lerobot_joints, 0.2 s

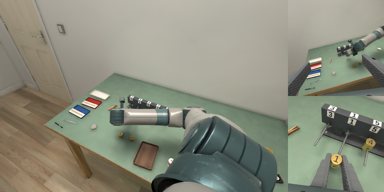R joints 17 52 -33 107 7 -98 -82, 543 -571 64, 27 -66 -70, -92 -38 0, 25. L joints 56 25 -32 96 103 -72 139, 640 -7 436, 0 -95 -30, -100 2 -4, 128. Torso joints 807. Camera 104 -73 745, 44 -65 -62, -83 -56 0
{"right_j1.pos": 16.8, "right_j2.pos": 52.2, "right_j3.pos": -33.5, "right_j4.pos": 107.4, "right_j5.pos": 7.3, "right_j6.pos": -98.5, "right_j7.pos": -82.2, "right_grip.pos": 19, "left_j1.pos": 55.5, "left_j2.pos": 24.6, "left_j3.pos": -31.8, "left_j4.pos": 95.6, "left_j5.pos": 103.2, "left_j6.pos": -72.2, "left_j7.pos": 139.3, "left_grip.pos": 100, "t1.pos": 807.1}

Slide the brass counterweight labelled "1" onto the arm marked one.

{"right_j1.pos": 16.7, "right_j2.pos": 52.6, "right_j3.pos": -33.3, "right_j4.pos": 107.2, "right_j5.pos": 7.5, "right_j6.pos": -98.0, "right_j7.pos": -82.3, "right_grip.pos": 10, "left_j1.pos": 55.5, "left_j2.pos": 24.6, "left_j3.pos": -31.8, "left_j4.pos": 95.6, "left_j5.pos": 103.2, "left_j6.pos": -72.2, "left_j7.pos": 139.3, "left_grip.pos": 100, "t1.pos": 807.1}
